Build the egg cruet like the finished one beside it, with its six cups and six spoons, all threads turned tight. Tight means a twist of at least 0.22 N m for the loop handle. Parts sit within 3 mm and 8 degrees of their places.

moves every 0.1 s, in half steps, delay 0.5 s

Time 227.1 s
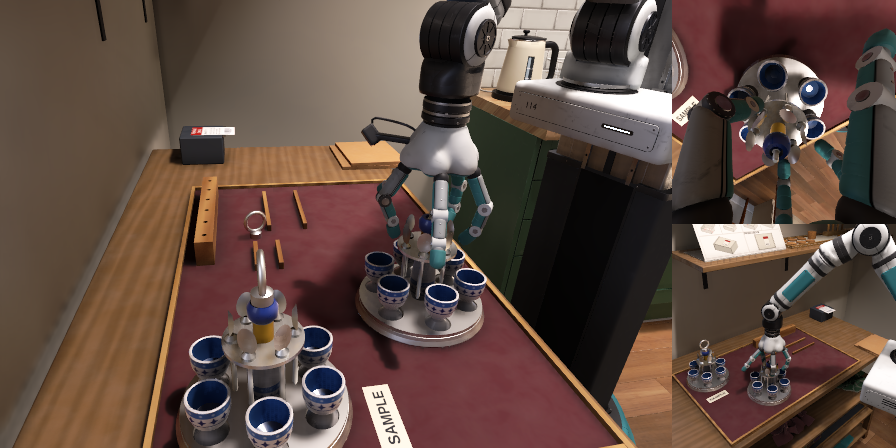C527 R535578396500600500598500520084t500450647i612464630m529540647r471540647l388464629e589444446

R506498502
R506498504
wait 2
R502498502
hold
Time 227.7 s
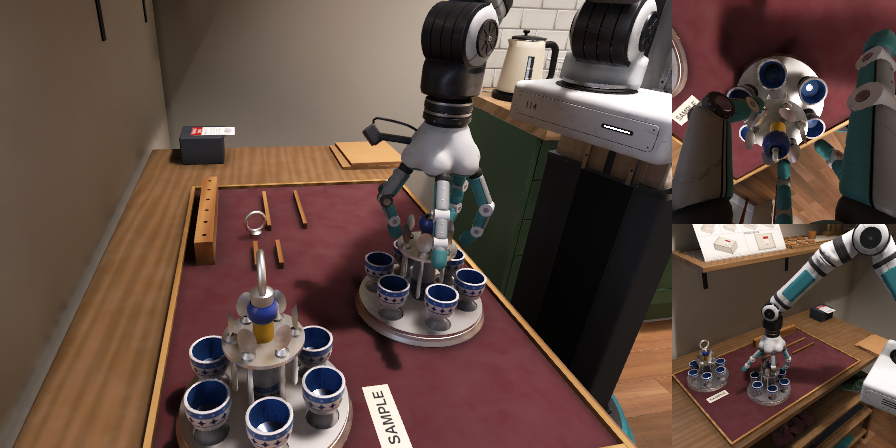C527 R536578396500600500598500520084t500450647i612464630m529540647r471540647l388464629e589444446

R496498502
R492498502
hold
hold
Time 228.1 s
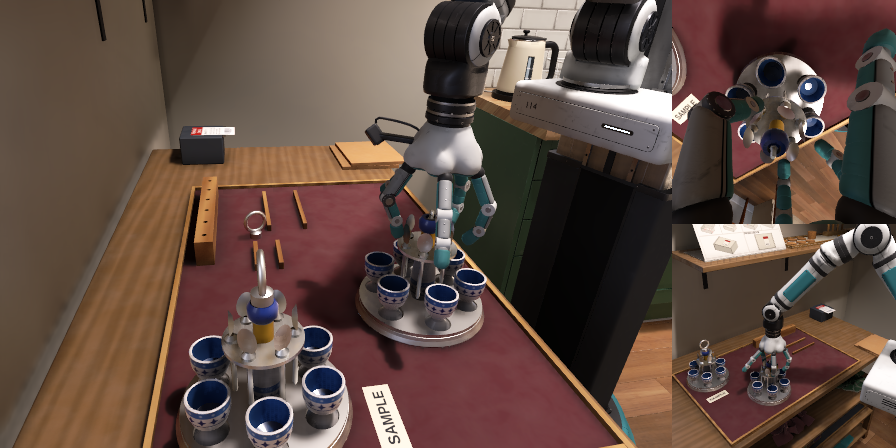C527 R536578396500600500598500520084t500450647i612464630m529540647r471540647l388464629e590444446

hold
R500476502
R498454504
R488434516500502500500
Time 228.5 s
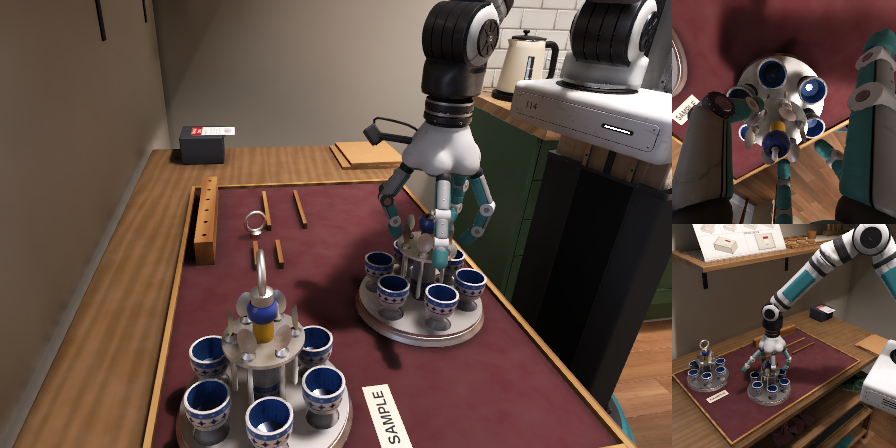C527 R535578396500600500598500520084t500450647i612464630m529540647r471540647l388464629e589444446

R473428529500508500500
R447440551498520500500
R424462570498532502500t500502500i501500499m499498500r501498500
R410484578498540504500t500506500m497496500r503495500
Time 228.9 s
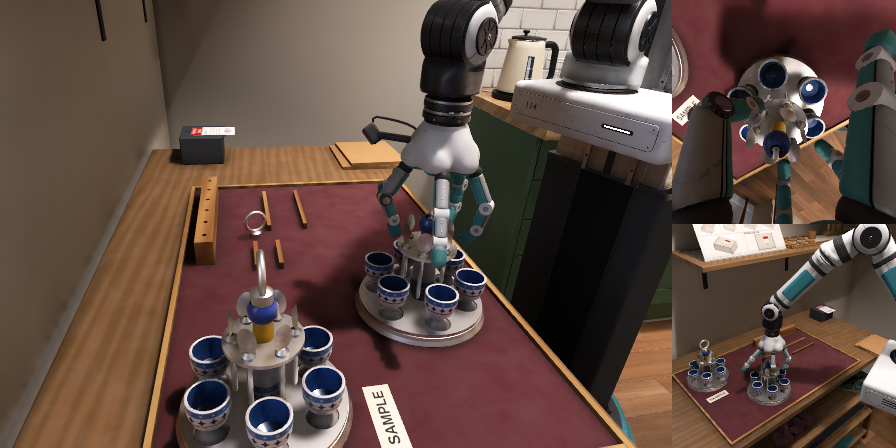C527 R535575395500600500598500520084t500450647i612464630m529540647r471540647l388464629e591442448

R406500580498546504500t500509500m495493500r505493500
R404512576496550504500t500510500i502499498m494491500r507491500
R404520574496554504500t500511500m493491500r507491500
R404526570496556504500t500511500m493491500r507491500
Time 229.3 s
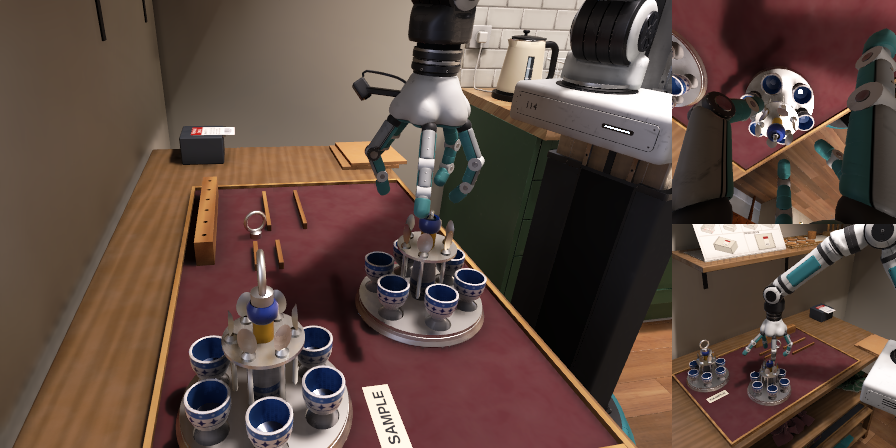C527 R526561403499600499600501509083t500450647i612464630m529540647r471540647l388464629e591439456

R402528566496554504500t500511500m493491500r507491500
R400532564494552504500t500511500m493490500r507490500
R402536564494552504500t500508500m493490500r507491500
R409546560494550504500t500506499m497495499r504495499
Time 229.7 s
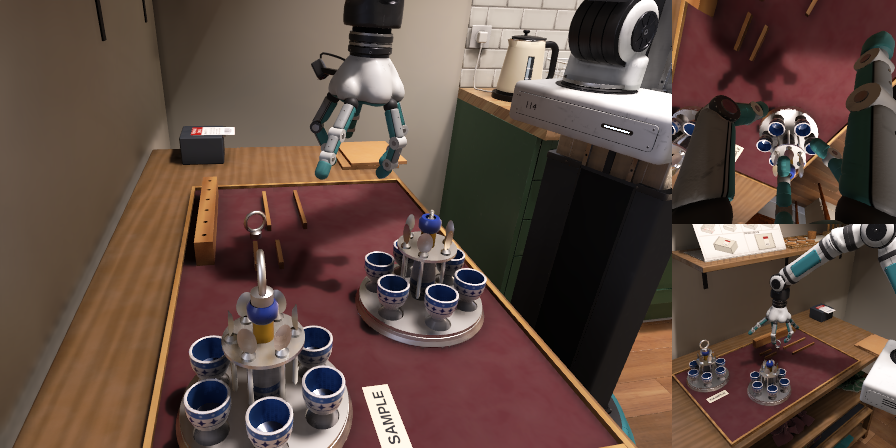C527 R505562420496600497596503473064t500460647i611464631m524532647r477532647l388464629e581443460

R419558550494544504500t500502499r501498499
R443572535496536504500t500505498i499500500m498497498r502496498l502500502
R470578519498526502500t500501500i501500499m499499500r501499500l499500500
R488564508498514502500
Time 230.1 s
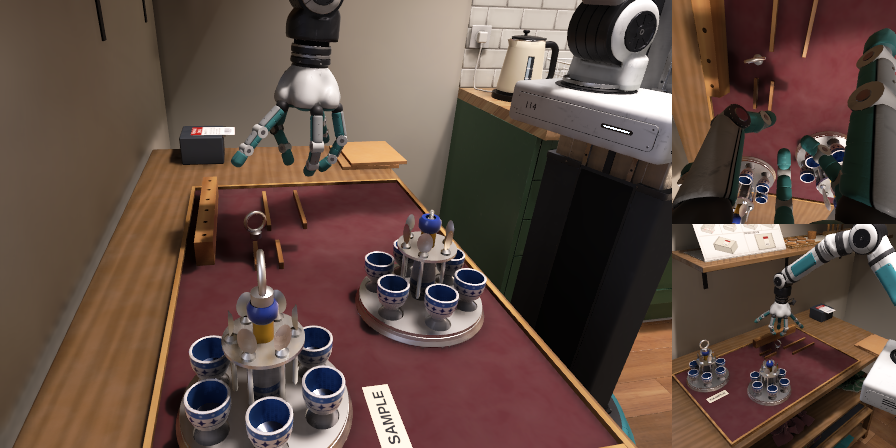C527 R483569434493600495577502437036t500474647i612464630m515521647r485521647l388464629e567453464

R498542502t500503499i501500499m498498499r502498499l502501502
R502518500500502502500t500500501i503499497m500500501r500499500l500500499
R504504500t500501500m499499500r501499500l499499499
Rt500503498i501500499m498497498r502497498l501500500
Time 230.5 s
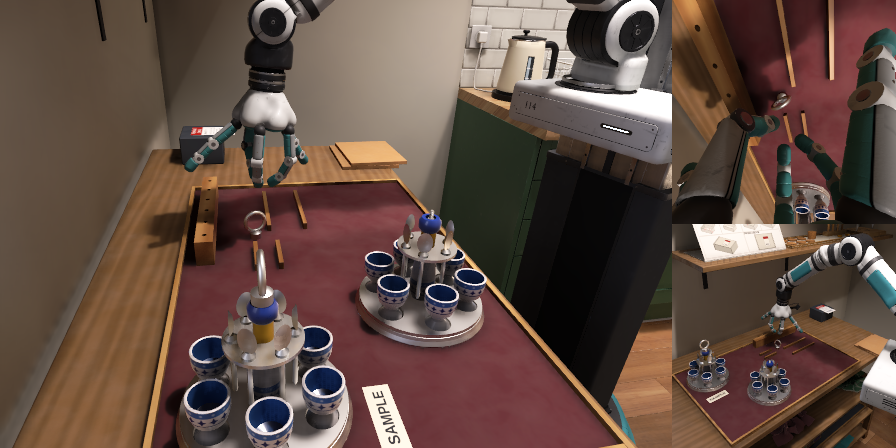C527 R467584443491599494554500416025t500480646i610464632m512517646r488516646l388464630e555467466

Rt500499500i504499496m500500501r500501500l496499496
Rt500499501m501501501l497499497
Ri504499496
Ri503499497r499501501
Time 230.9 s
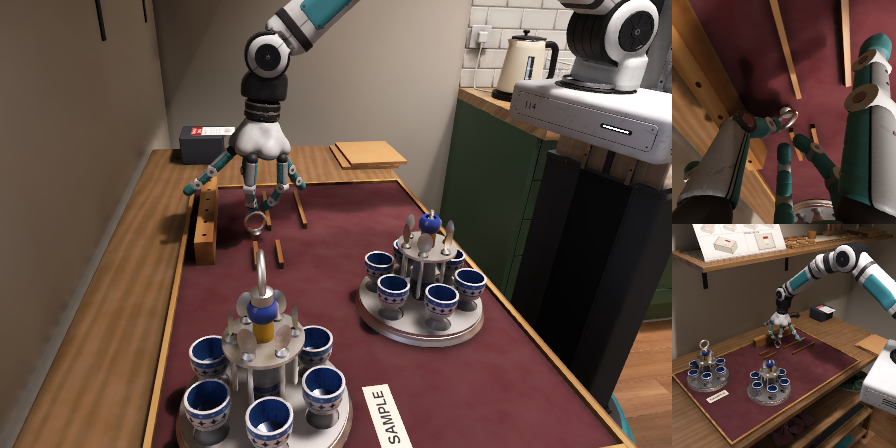C527 R466592444490599494550500413022t500481646i609465633m511516646r489515646l390465632e553470466

R502498500
hold
hold
hold
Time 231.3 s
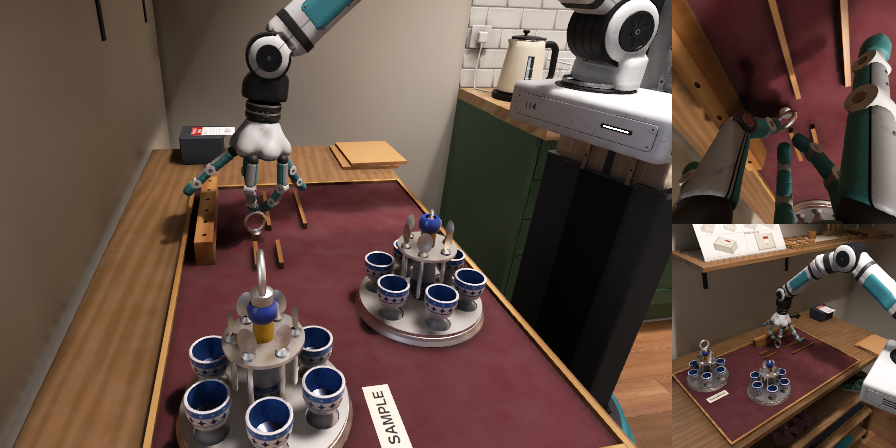C527 R466592444490599494550500413023t500480646i610465632m512516647r489516646l387463629e554470466

R502506500
R502516500
R502522500
R502520502
R502510502
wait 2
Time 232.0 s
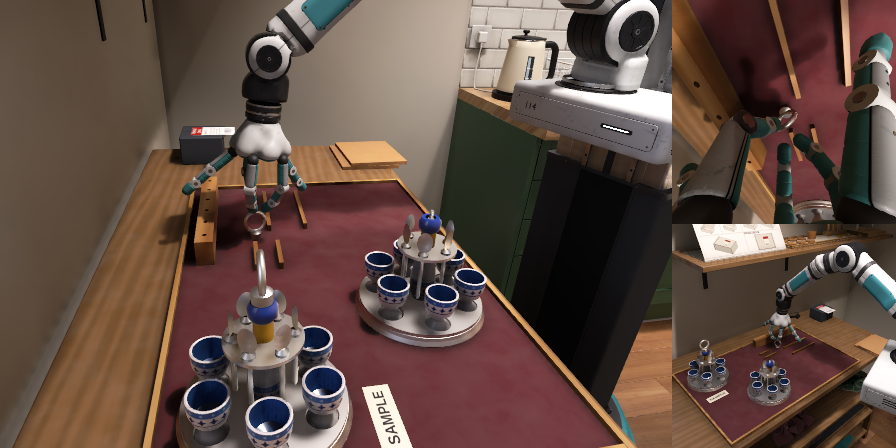C527 R466593443490599494550500413024t500480647i610465632m512516647r488516647l387463629e553471465

Rt500503500m498497500r502497500
Rt500505500m497496500r503496500
Rt500505500m497496500r503496500
Rt500505500m497495500r503496500
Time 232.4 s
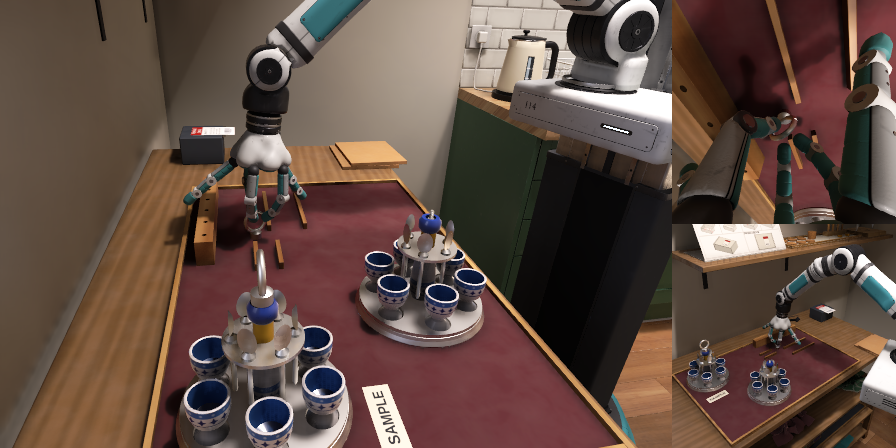C527 R466597443490599494550500413024t500480647i610465632m512516647r488516647l387463629e552472465

Rt500505500m497495500r503495500
Rt500505500m496495500r503495500
Rt500505500m496495500r503495500
Rt500500499m499499499r503496500
Rt500504497m497496497r503497497l502500502
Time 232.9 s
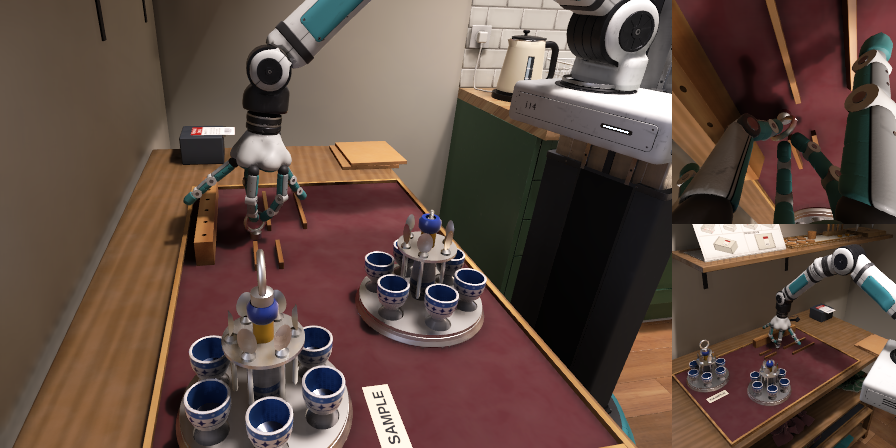C527 R466597443490599494550500413015t500485647i610465632m509512647r491513647l387463629e552472465

Rt500507495i499500500m496495495r504495495l506502505
Ri497501503r503496496
Rt500507497i496501503l506502505
Ri497501502m496495497l506502505
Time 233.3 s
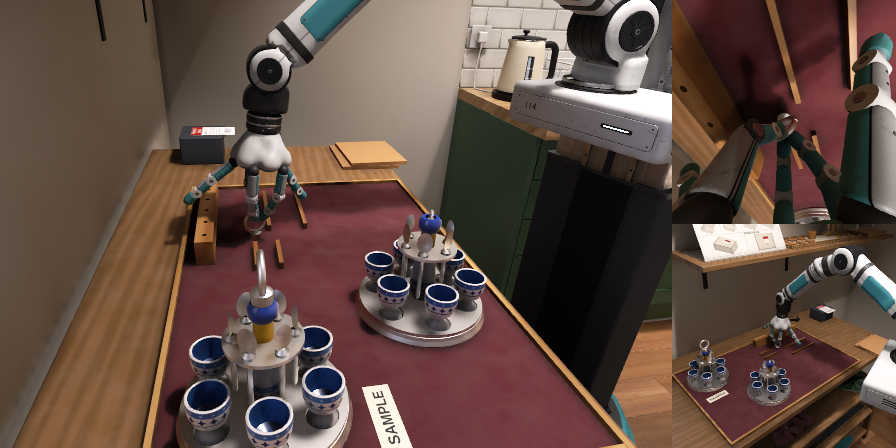C527 R466596443489599494550500413007t500489648i610465632m507509649r493509648l387463629e552472465

Ri497501502l506502505
Ri495502504r504496497l506502504
R502490500i494502504l506502504
R506474500
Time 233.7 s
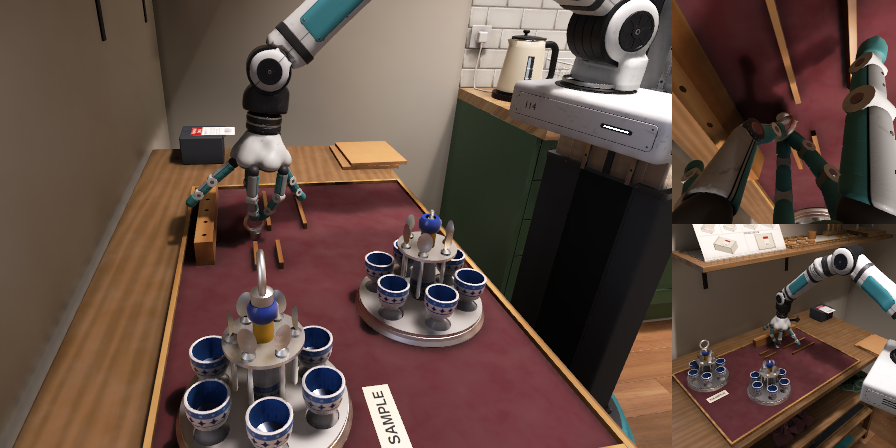C527 R466597443490599494550500413005t500489646i606466635m507508647r493508647l392465633e552472465

R520458502500516496500i498500501l505502503
R540448509500542490500i498500501m495494496
R554464515502560486500
R554496521504562484500i498501501l503501501
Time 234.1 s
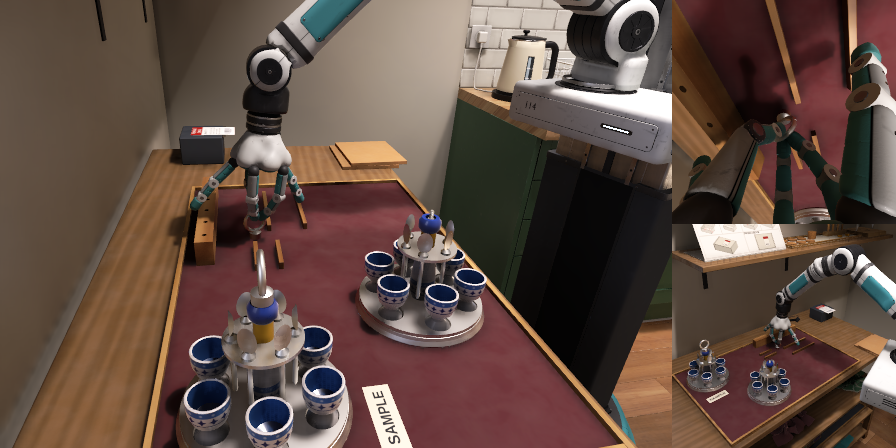C527 R466597443490599494550500413006t500490647i602467639m507509647r493509647l399467639e552472465

R540526519504548488500
R522538513502528492500i498501501
R510532506502512496500
hold
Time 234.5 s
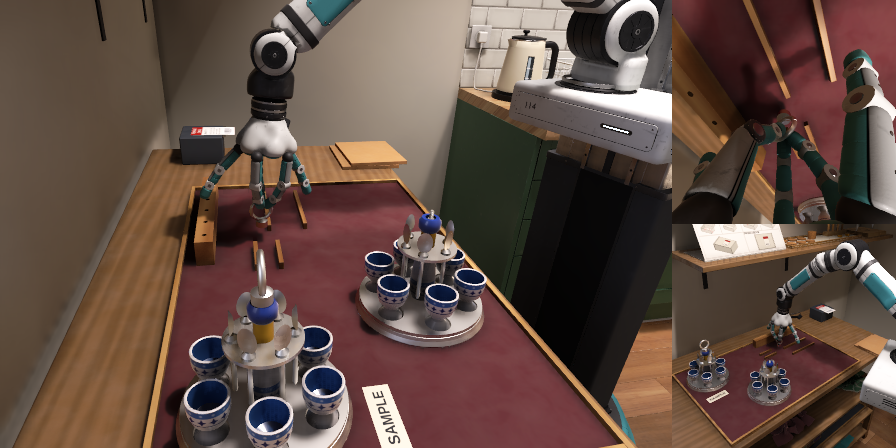C527 R472588444493600496531498405006t500490647i597468641m507509647r493509647l404469642e557464466

Ri498500501r503496497
hold
R502498502
R502502502
